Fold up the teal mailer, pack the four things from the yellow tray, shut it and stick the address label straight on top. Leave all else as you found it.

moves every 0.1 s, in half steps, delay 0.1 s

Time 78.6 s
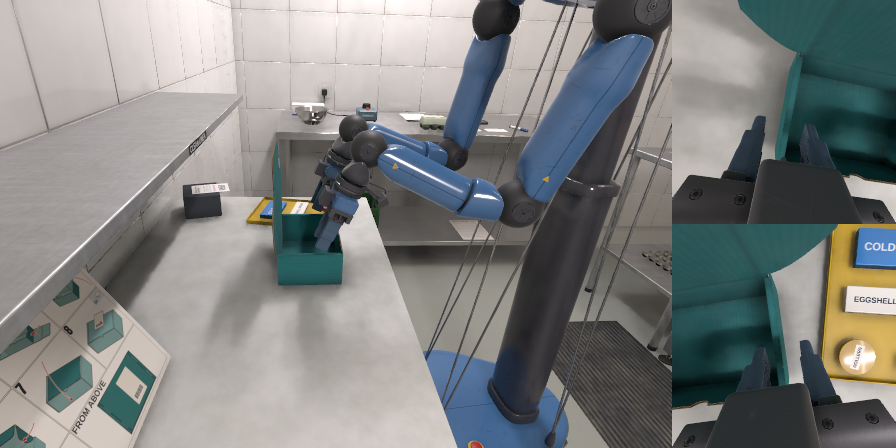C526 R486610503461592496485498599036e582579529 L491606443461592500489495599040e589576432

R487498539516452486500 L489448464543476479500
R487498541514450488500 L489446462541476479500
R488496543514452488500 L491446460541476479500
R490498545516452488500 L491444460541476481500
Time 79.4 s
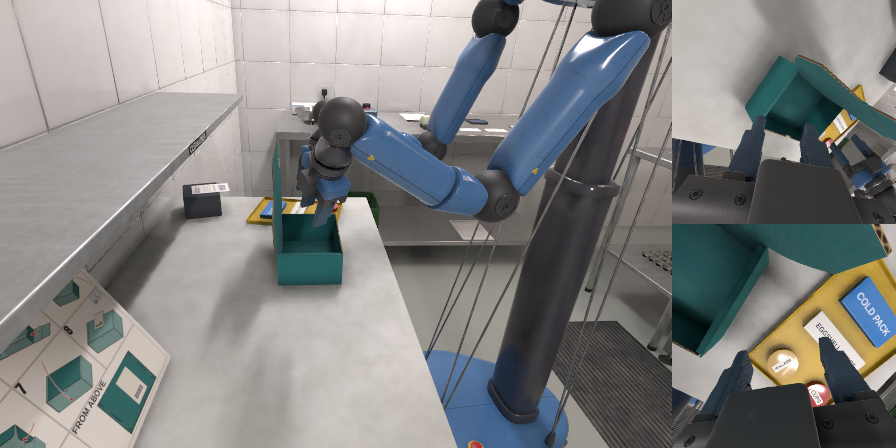C526 R481609521484599496421490560075e566574532 L487582427479585548448449568040e569567417

R463508550509462489500 L479460489537478479500
R446514555507470493500 L476468499532478474500
R432522558503478494500 L475474509530480470500
R424526557501480494500 L472478516529480461500
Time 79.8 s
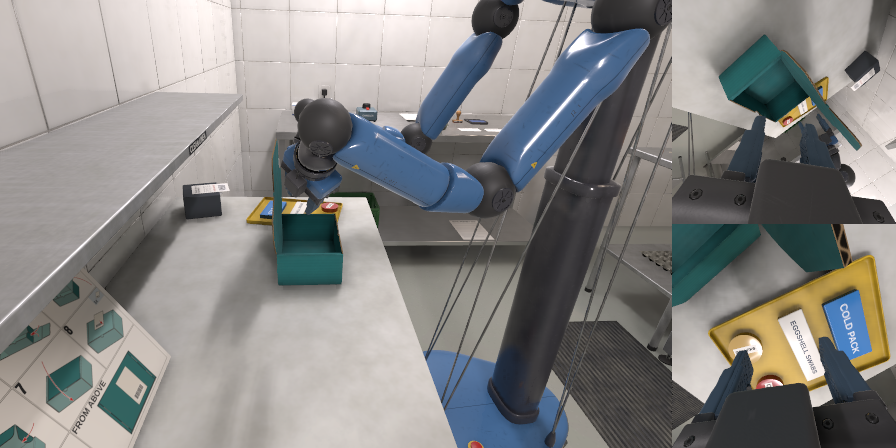C526 R472611532493600499406494534075e554569534 L482574424483572567429444542040e562561409

R424524555503482494500 L469480518528482457500
R431520547503484494500 L473484519525484463500
R440518539503486496500 L478486517520486468500
R453514532502488498500 L478486517520486470500
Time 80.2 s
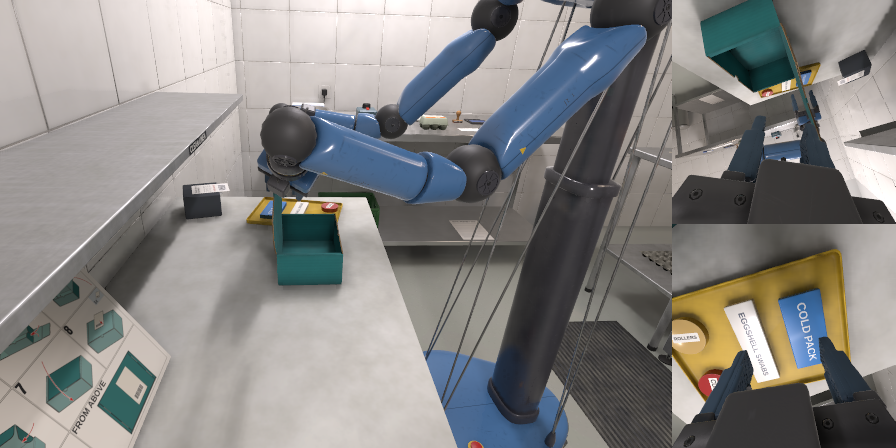C526 R456617544499600500402499520075e536556539 L476569428492560580410462520040e554553407

R475506519500492500500 L475484519522482469500
R493500507500498500500 L471482522525480465500
L469480524527480463500
L471482520527482467500
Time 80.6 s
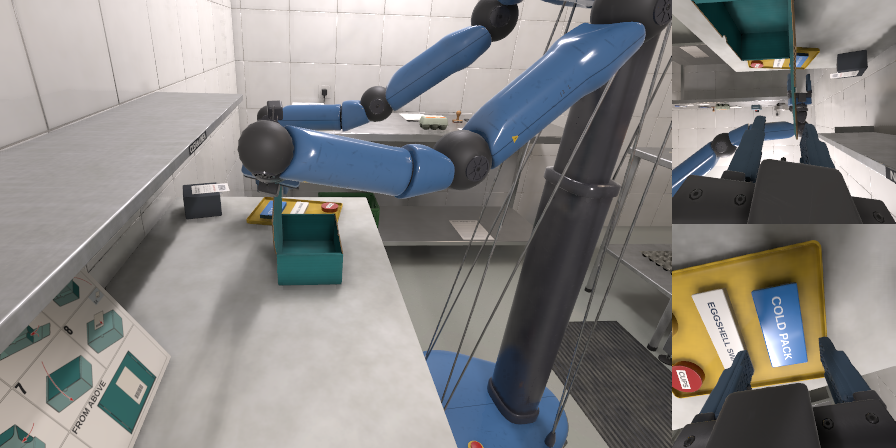C526 R450619549501600500401501514075e528546541 L470566432495546588401484503040e548546406

L482490512515490480500
hold
hold
hold
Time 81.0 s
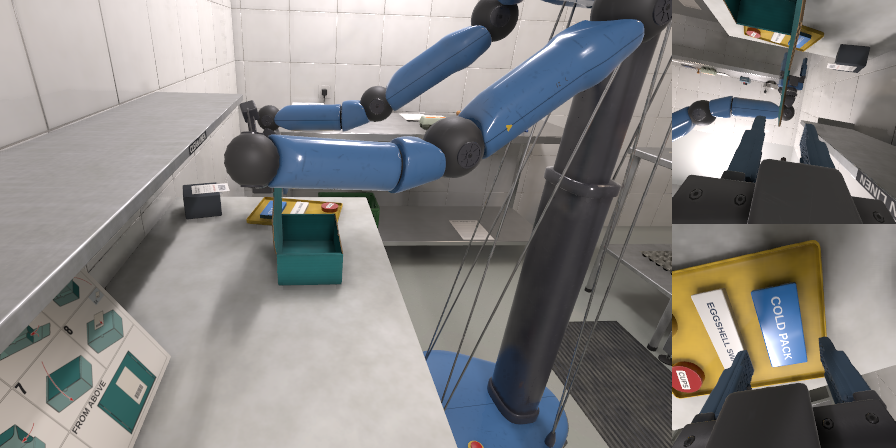C526 R449619549501600500401500514075e528546541 L466564435495536593400501494040e545542405

hold
R504538499499500508506
R506576497498500512500
R506574497499500508500
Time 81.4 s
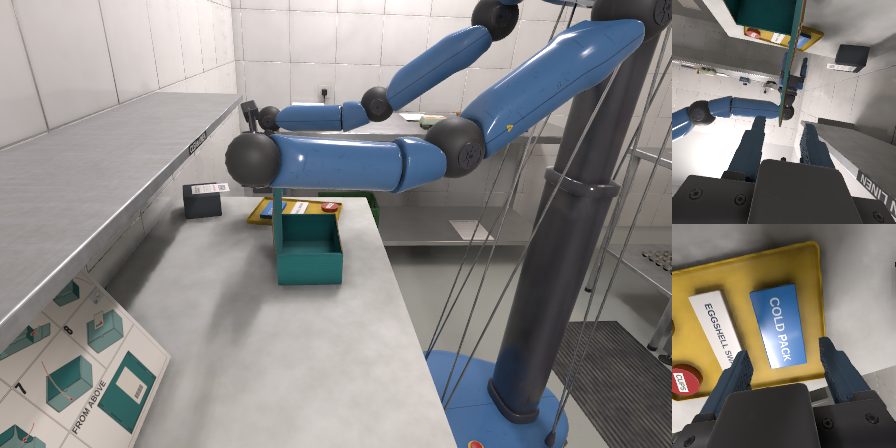C526 R449622548498600500401498514075e529548541 L466564435495536593400500494040e545542405

R500548500
R500524500
hold
hold
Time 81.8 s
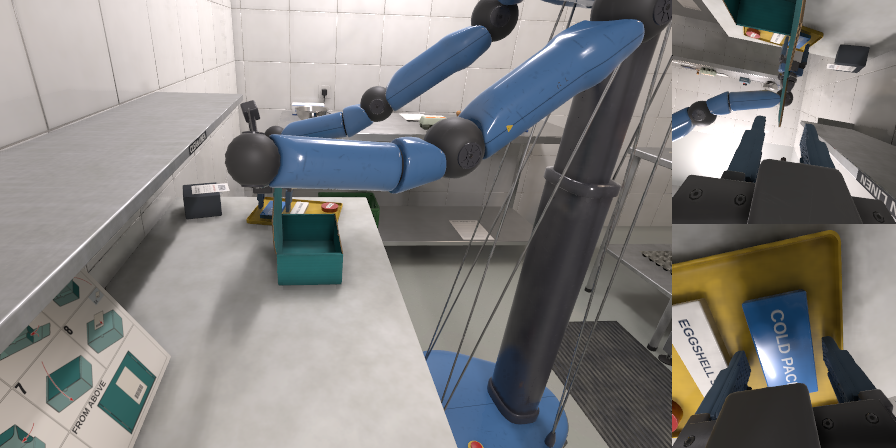C526 R450634548495600500401495514081e528546541 L466564435495536593400500494040e545542405

R500498500500500500475
R500500500
hold
hold
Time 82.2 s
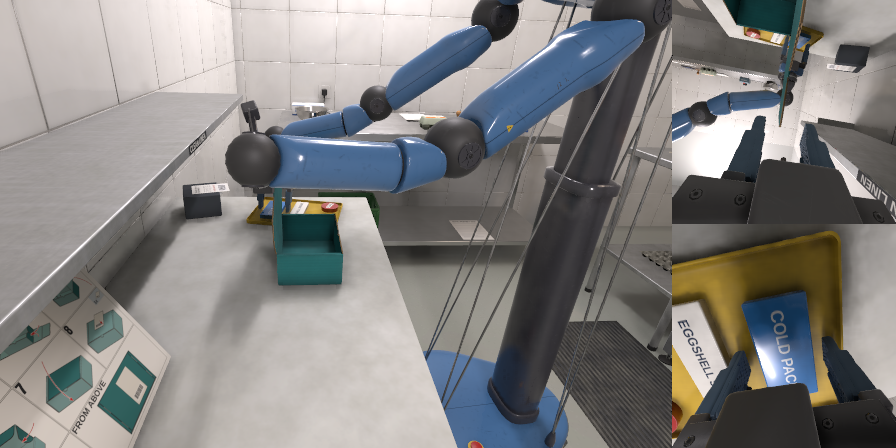C526 R450634548495600500401495514081e527546541 L466564435495536593400500494040e545542405

hold
hold
hold
hold
R504470497500500500497
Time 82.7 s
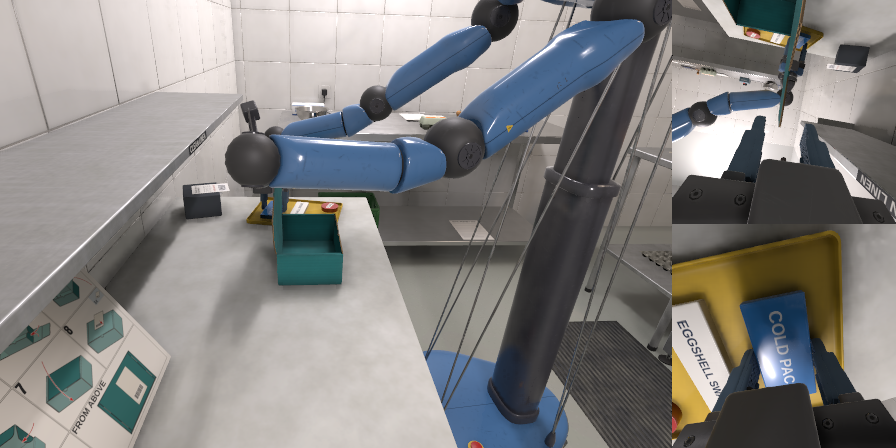C526 R450634548495600500401495514058e527546541 L466564435495536593400500494040e545542405

R511440493500498500500
R519432490500496500500
R540444475500492500500
R564456458500486500500
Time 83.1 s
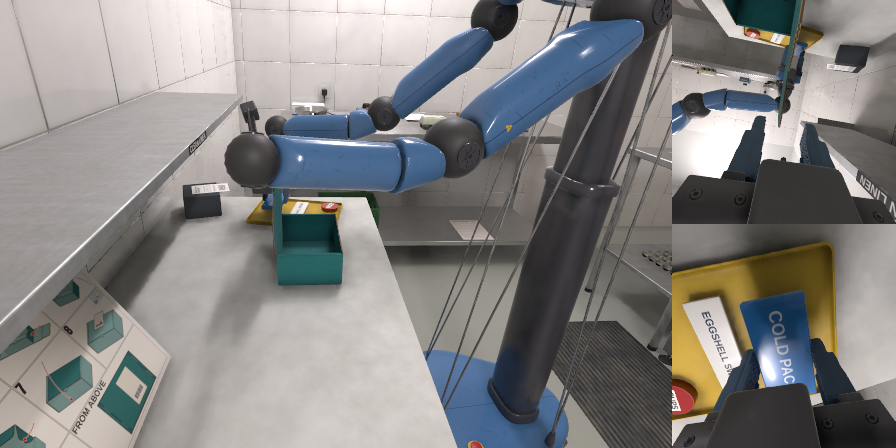C526 R452624547494600500401494512058e534554540 L466564435495536593400500494040e545542405

R579464450500484500500
R584464444500482498500
R581468438500482498500
R576472431500484498500
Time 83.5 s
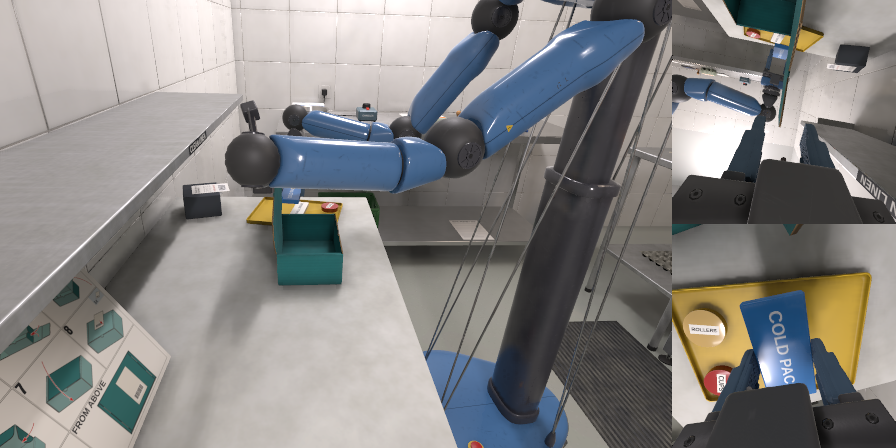C526 R468615536494600499400494501058e551567536 L466564435495536593400500494040e545542405

R555480418500490498500
R529490401
R514496393498498500500
R508496390
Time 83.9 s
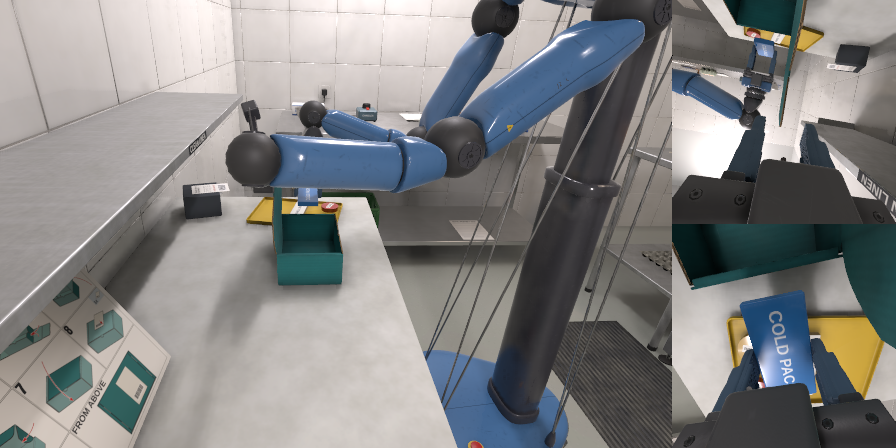C526 R480611518494600499400494493058e560572529 L466564435495536593400500494040e545542405

R508496392
R508494392
R508494392
R510496394
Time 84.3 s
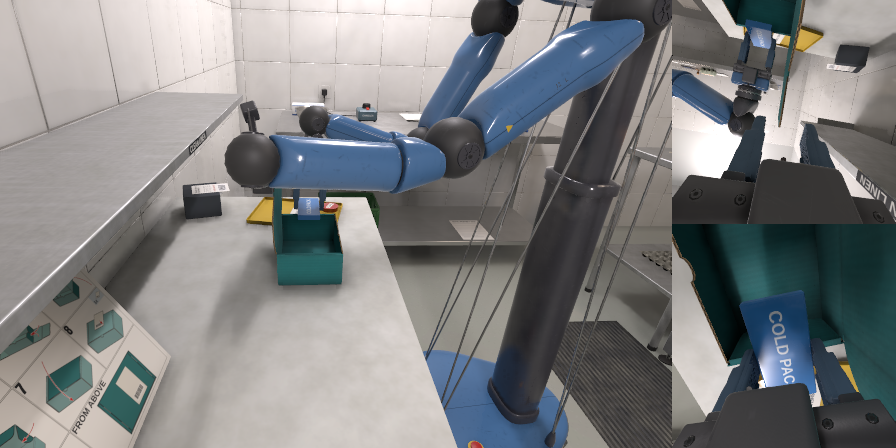C526 R481610494494600499400494493058e558570521 L466564435495536593400500494040e545542405

R508520412
R504554436
R503580464
R502592488
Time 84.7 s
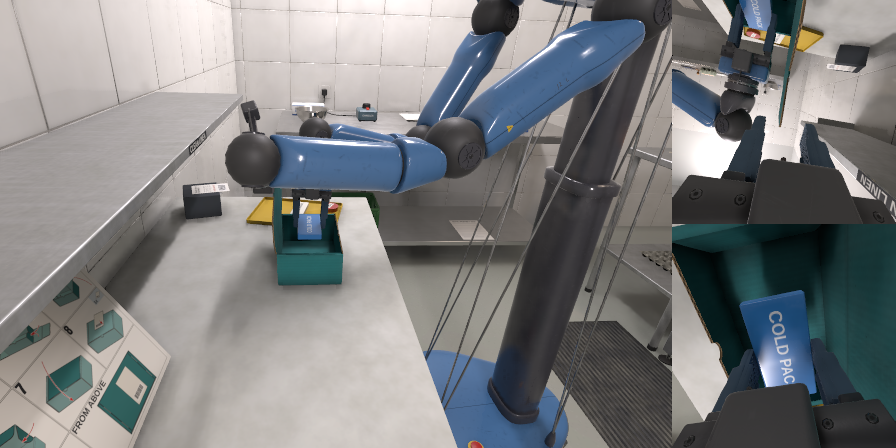C526 R483615474494600499400494493058e556567512 L466564435495536593400500494040e545542405

R500580502
R499558504500500500512
R499532504
hold
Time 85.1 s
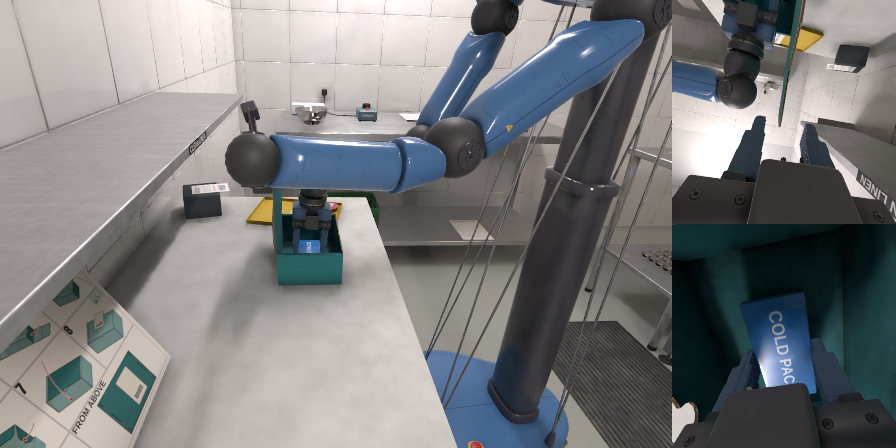C526 R483633473495600499400495493058e556567512 L466564435495536593400500494040e545542405

R502500500
hold
hold
R500500502
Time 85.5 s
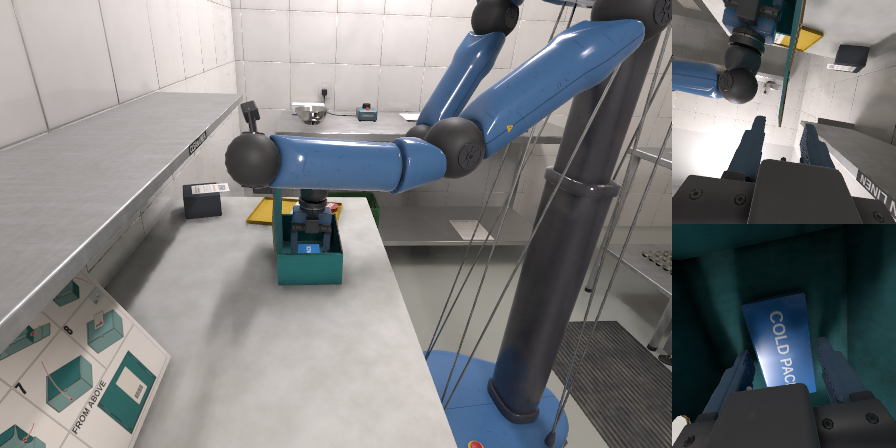C526 R483634473495600499400495493070e556567512 L466564435495536593400500494040e545542405

hold
hold
R500458500
R500414500
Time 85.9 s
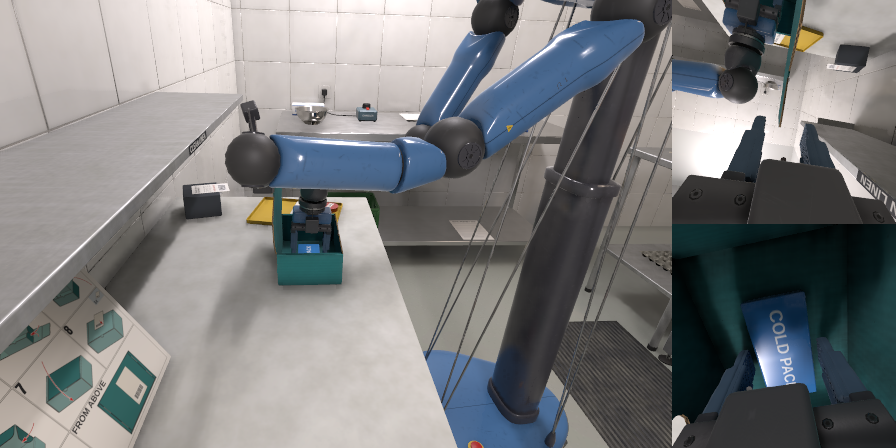C526 R483634473495600499400495493070e556567512 L466564435495536593400500494040e545542405

R501400504
R502406514
R498430542
R495458572500500500497
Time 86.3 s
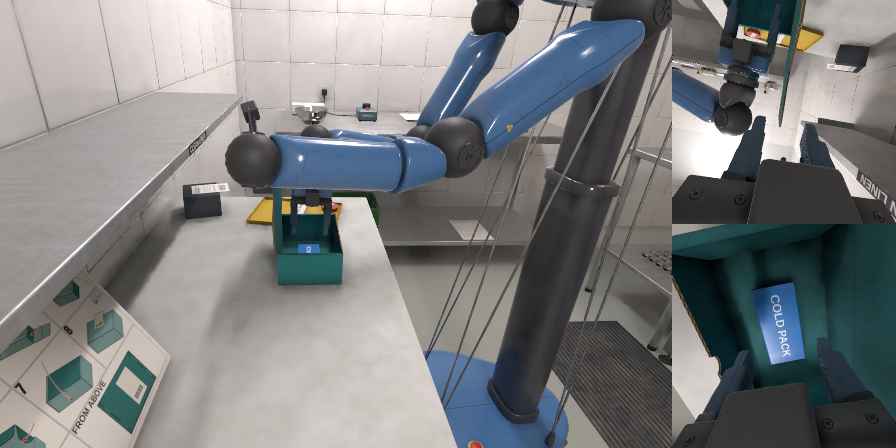C526 R483614474494600499400494493070e556567512 L466564435495536593400500494040e545542405

R492484592
R493498598
R497504598
R501504597500504500500
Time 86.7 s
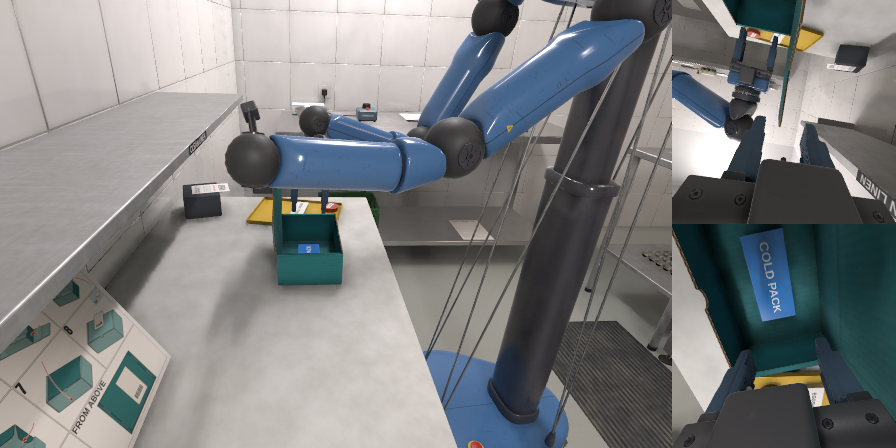C526 R482609493494600498400494493067e558570520 L466564435495536593400500494040e545542405

R508508594500522498500
R514512591501542496500
R521516589501550496497
R525516588500552498500
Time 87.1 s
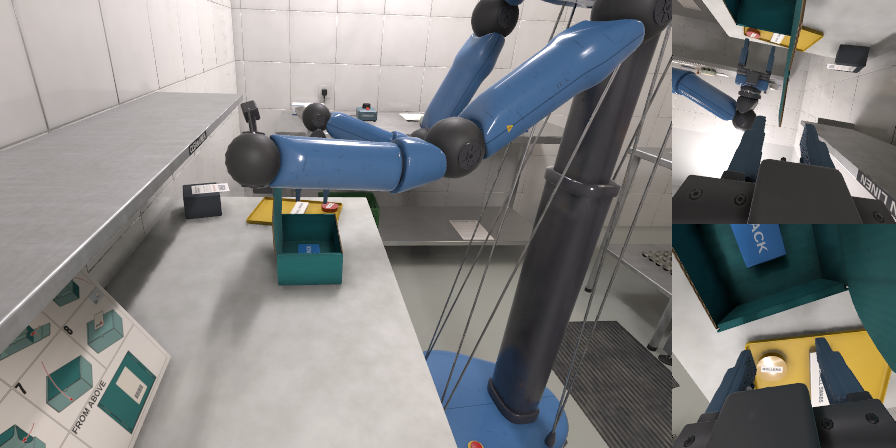C526 R483611514496600499401496509067e562572528 L466564435495536593400500494040e545542405

R527516588500552498500
R526516590501552496500
R525516588501550496500
R525518588501550496500
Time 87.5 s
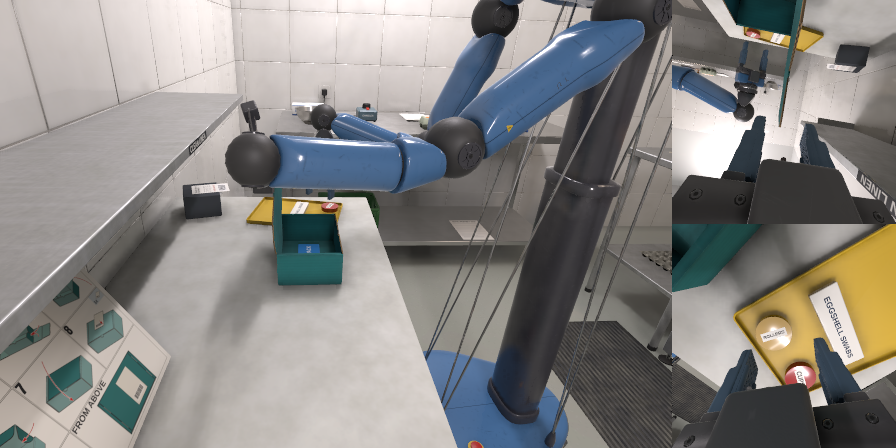C526 R489615534497600500412498548064e568575535 L466564435495536593400500494040e545542405

R525516588501552496500
R524516582501548496500
R514510550500528498500
hold
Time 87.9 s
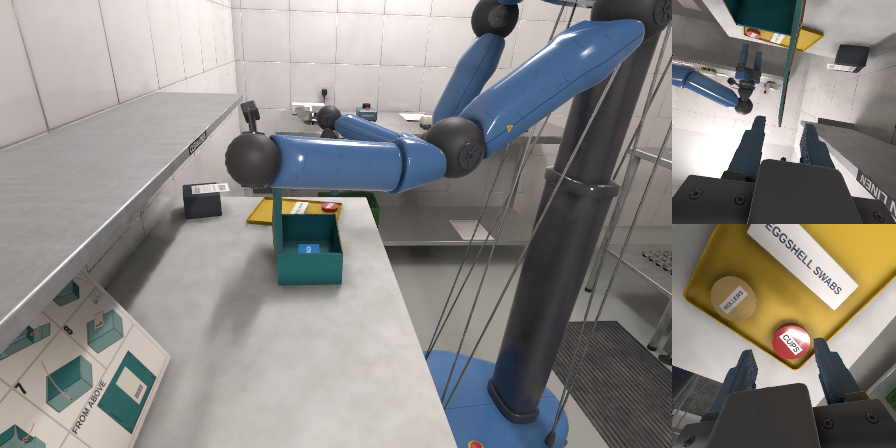C526 R494619553500600500437500577064e571576540 L466564435495536593400500494040e545542405

R500498500
hold
hold
hold
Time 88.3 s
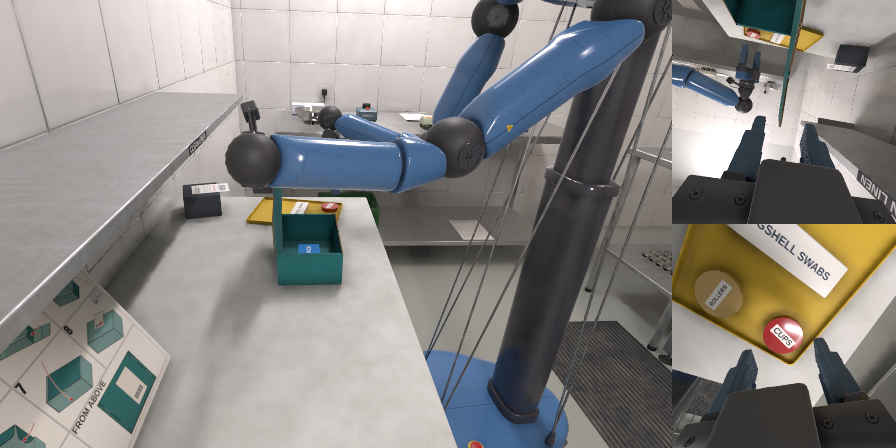C526 R494619555500600500440500580064e571576540 L466564435495536593400500494040e545542405

R500530498
R501558496
R502560498
R500548498
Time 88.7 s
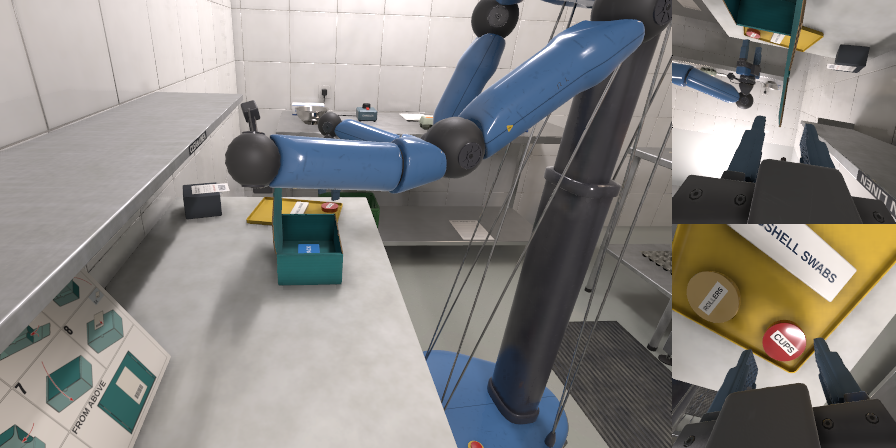C526 R494626555501600500439500580064e572576540 L466564435495536593400500494040e545542405

R500536498
R502526500
R502514500
hold
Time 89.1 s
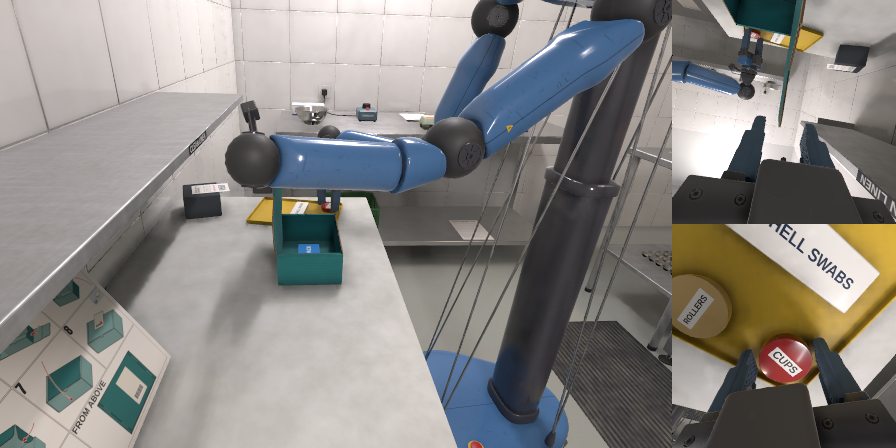C526 R494634554501600500439500579064e573576540 L466564435495536593400500494040e545542405

hold
R500500500500500500490
hold
hold
hold
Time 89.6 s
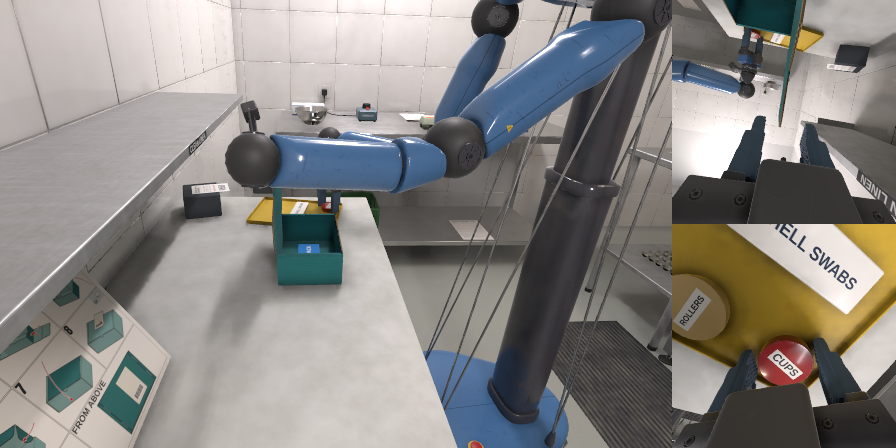C526 R494635554501600500439500579058e573577540 L466564435495536593400500494040e545542405

hold
hold
R499458494500500500497
R496422485500496500500
R489430464500478500500
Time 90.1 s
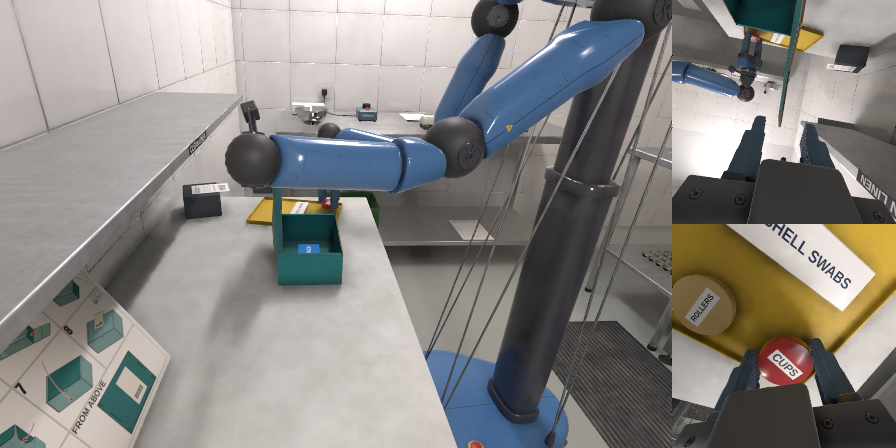C526 R494629553500600500439500579057e573576539 L466564435495536593400500494040e545542405

R483458443500460500500
R479472431500452500500
R475476426500452500500
R475478426500452500500
